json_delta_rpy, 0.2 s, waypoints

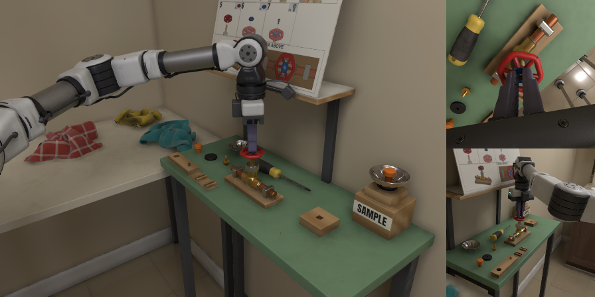R 775 -171 129, 0 -1 -100, -75 -66 1, 7. Camera 161 -648 485, 66 62 -42, 67 -74 -4

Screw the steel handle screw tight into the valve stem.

{"arm": {"position": {"x": 0.3, "y": -0.4, "z": 0.9}, "rotation": {"roll": 0.0, "pitch": -0.2, "yaw": -1.4}, "grip": 0.14}}
